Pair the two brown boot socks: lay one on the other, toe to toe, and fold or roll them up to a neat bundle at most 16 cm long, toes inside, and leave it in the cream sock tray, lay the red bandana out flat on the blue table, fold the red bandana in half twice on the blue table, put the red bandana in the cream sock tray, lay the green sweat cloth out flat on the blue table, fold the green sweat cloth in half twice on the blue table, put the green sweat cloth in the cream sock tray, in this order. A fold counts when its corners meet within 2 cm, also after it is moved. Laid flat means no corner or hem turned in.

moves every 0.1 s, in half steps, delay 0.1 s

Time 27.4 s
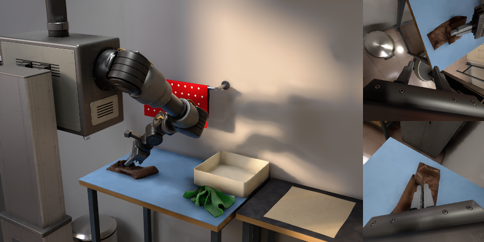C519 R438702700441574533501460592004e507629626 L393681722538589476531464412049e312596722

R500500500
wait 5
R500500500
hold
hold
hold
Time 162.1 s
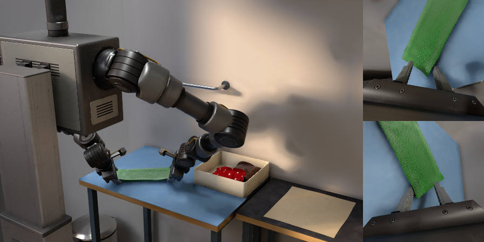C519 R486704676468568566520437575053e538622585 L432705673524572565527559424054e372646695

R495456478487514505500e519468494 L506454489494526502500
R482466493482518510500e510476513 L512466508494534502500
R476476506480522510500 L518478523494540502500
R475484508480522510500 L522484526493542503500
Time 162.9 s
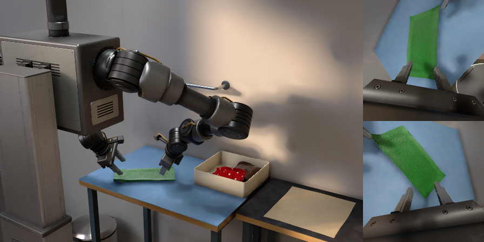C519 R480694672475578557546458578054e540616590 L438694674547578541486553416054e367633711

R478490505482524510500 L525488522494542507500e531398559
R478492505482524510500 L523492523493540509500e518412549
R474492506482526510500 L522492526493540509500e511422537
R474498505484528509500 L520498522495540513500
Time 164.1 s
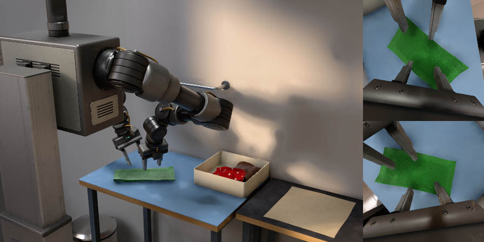C519 R466695675490591540590491542054e527619615 L451695688533594492414526456054e387595726

R480516504489532505500 L520518517497534525500
R480514504489530505500 L520516517499532522500
R482514503489528505500 L516516517499530522500
R486510504493522503500 L512512514498522516500
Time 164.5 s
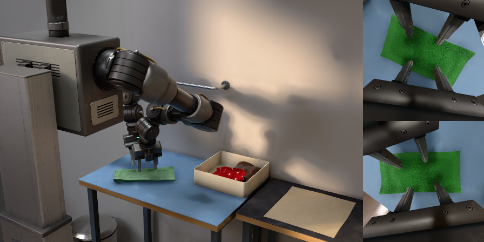C519 R462698676495594534598497521054e519622621 L456698692513598484403509479054e402591719

R489508500494514502500 L510508509500514511500
R493504499496508502500 L503504503500508506500
hold
R500500500
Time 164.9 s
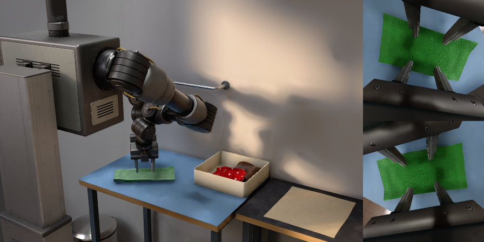C519 R459700676497595531600500509054e515624624 L458700694501598483400500491054e410591714

hold
R500502500500500500518 L500502500499500498518
R494510500 L496510500499502498500
R489522500502502499500 L491522499500504500500
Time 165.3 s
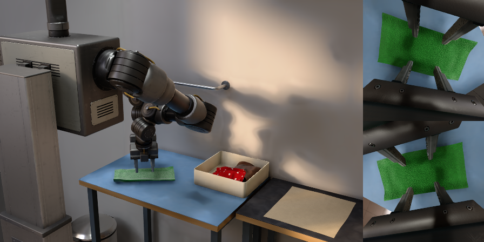C519 R459700676497595530600500509056e515624624 L458700694502598483400500491054e410591714

R487534501502504499500 L489534500
R491538499e487516495 L491538499500502500500
R495536498500502500500 L496536500e496534491
R498528501 L497530499e494534492
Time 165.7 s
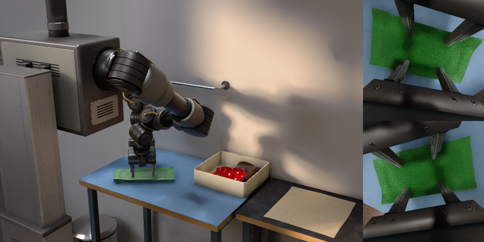C519 R457706676498595531600500507072e512627623 L456706694501598482400500493072e410596713

R499516498 L500516500e496520495
hold
hold
hold
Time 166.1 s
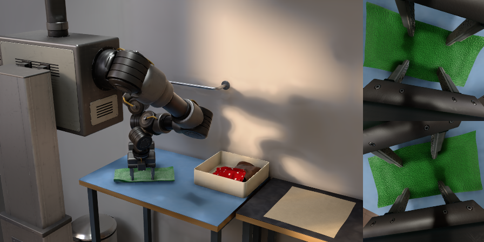C519 R457709676498595532600500506072e511629622 L456709694501598483400500493072e409599712

R502508499498500501497 L500508500500502500497
hold
R500506500 L500508500500500500500
R500508500499500498497 L500508500500500500508
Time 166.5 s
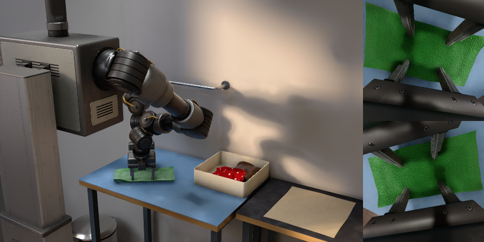C519 R457709676498595531600500506069e512629622 L456709694501599483400500494072e409599712

hold
R502506499500500500497
hold
R503508501497500499497 L498508501500500500508
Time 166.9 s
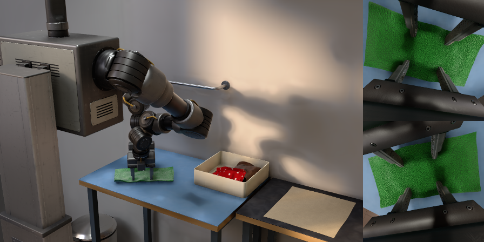C519 R457709676498595532600500506064e511629622 L456709694501599483400500494071e409599712

hold
R502506499500500500497 L498508501498500501508
R502506499500500500500
R502508499500500500497 L500508500500500500497
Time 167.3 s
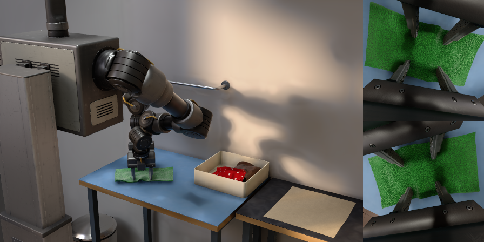C519 R457709676498595531600500506058e511629622 L456709694501599483400500494067e409599712

hold
R502506499499500498497 L498508501500500500497
hold
R503508501498498501497 L500508500498500501497
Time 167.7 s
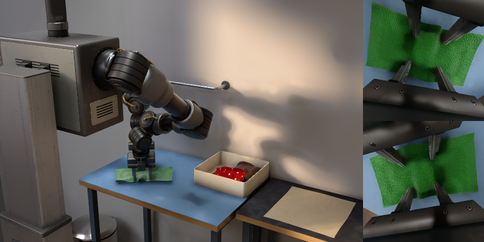C519 R457709676498595532600500506053e511629622 L456709694501599483400500494062e409599712

hold
R502506499500500500497 L500508500500500500497
hold
R502508499497500499497 L498508501500500500497
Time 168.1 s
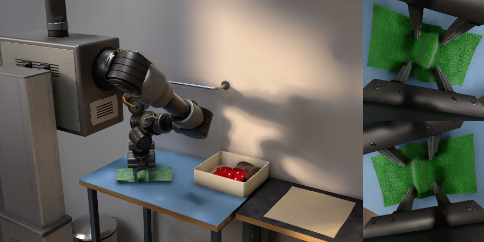C519 R457709676498595532600500507047e511629622 L456709694501599483400500494056e409599712

hold
R502506499500500500497 L498508501500500500497
R502506499500500500500
R502508499500500500497 L500508500498500501497
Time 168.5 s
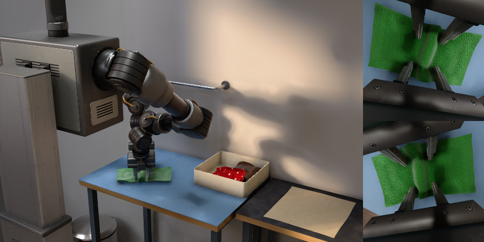C519 R457709676498595531600500506042e511629622 L456709694502599483400500494051e409599712

hold
R503506501497500499497 L498508501500500500497
hold
R502506499500500500497 L498508501500500500497
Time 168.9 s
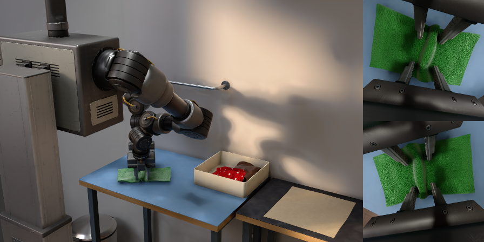C519 R457709676498595531600500506037e511629622 L456709694501599483400500494046e409599712

R502506499500500500500
R502508499500500500497 L500508500500500500497
hold
R502506499497500499497 L498508501498500501497
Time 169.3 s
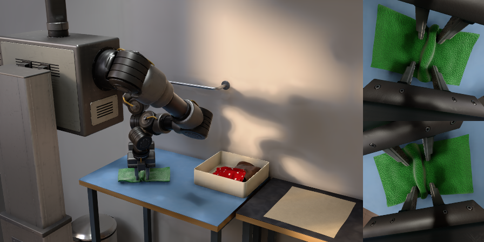C519 R457709676498595532600500506031e511629622 L456709694502599483400501494040e409599712

hold
R502508499500500500497 L498508501500500500497
R502506499500500500500
R502506499500500500497 L498508501501500502497
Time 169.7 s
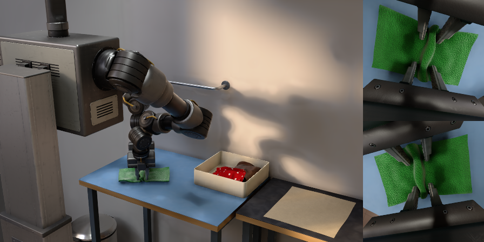C519 R457709676498595531600500506026e511629622 L456709694502598483400501494035e409599712

hold
R502508499498500501497 L499508503500500500497
hold
R502506499497498499497 L498508501500500500497
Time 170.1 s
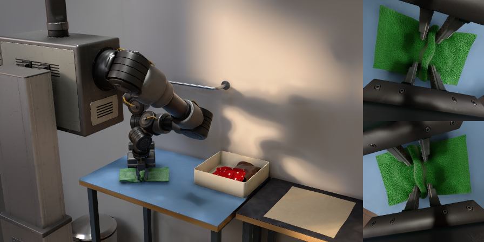C519 R457709676498595532600500506022e511629622 L456709694501599483400500494030e409599712

hold
R502508499500500500497 L499508503498500501497
hold
L499508503500500500497
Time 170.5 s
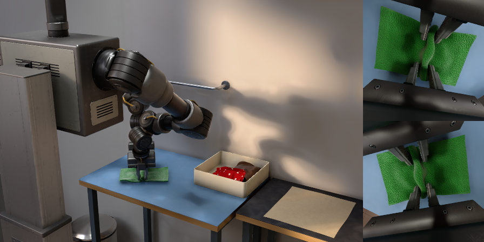C519 R457709676498595531600500506018e511629622 L456709694501598483400500494026e409599712

hold
L499508503501500502497
hold
L498508501500500500497
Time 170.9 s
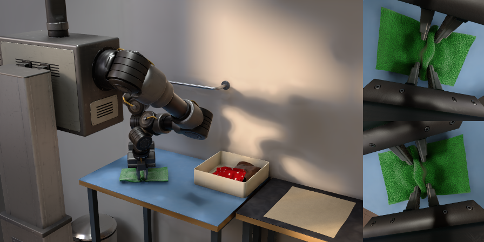C519 R457709676498595532600500506018e511629622 L456709694501598483400500494021e409599712

hold
L499508503500500500497
hold
hold
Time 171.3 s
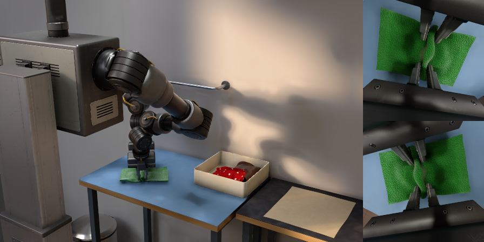C519 R457709676498595532600500506018e511629622 L456709694502598483400501494017e409599712

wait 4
R502506499498500501493 L499506503500500500493
hold
hold
R502506499499500498495 L498506501501500502495
